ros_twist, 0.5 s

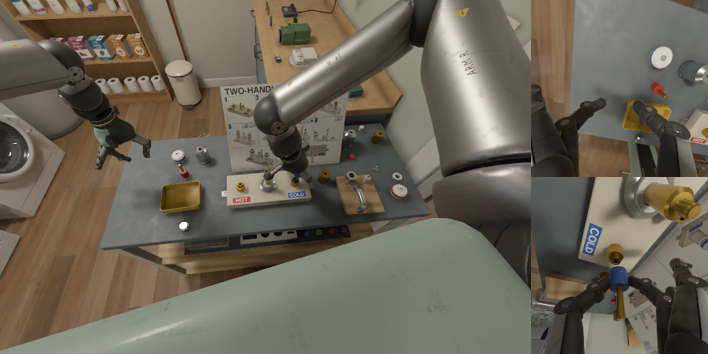R 455 -226 101, 16 -35 -93, 94 35 3, 22, tips 0 -21 144, 23 78 145, 0 18 146, -23 78 145. L 627 266 141, 1 0 -100, 0 -100 0, 39, tips 0 29 145, 23 -103 129, 0 -28 147, -23 -103 129. Base. Head -16 58. Camera 123 -18 670, 51 -15 -85, -27 -96 0

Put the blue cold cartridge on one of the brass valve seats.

right_twist: {linear: {x: 0.000, y: 0.001, z: -0.010}, angular: {x: 0.00, y: 0.00, z: 0.00}}
right_gripper: {position: 0.007}
right_thumb: {thumb_x: 0.000, thumb_y: 0.000, thumb_z: 0.000}
right_index: {index_x: 0.000, index_y: 0.000, index_z: 0.000}
right_middle: {middle_x: 0.000, middle_y: 0.000, middle_z: 0.000}
right_ring: {ring_x: 0.000, ring_y: 0.000, ring_z: 0.000}
left_twist: {linear: {x: 0.000, y: -0.001, z: 0.000}, angular: {x: 0.00, y: 0.00, z: 0.00}}
left_gripper: {position: 0.038}
left_thumb: {thumb_x: 0.000, thumb_y: 0.000, thumb_z: 0.000}
left_index: {index_x: 0.000, index_y: 0.000, index_z: 0.000}
left_middle: {middle_x: 0.000, middle_y: 0.000, middle_z: 0.000}
left_ring: {ring_x: 0.000, ring_y: 0.000, ring_z: 0.000}
cmd_vel: {linear: {x: 0.000, y: 0.000}, angular: {z: 0.000}}
head: {pan: 0.00, tilt: 0.00}
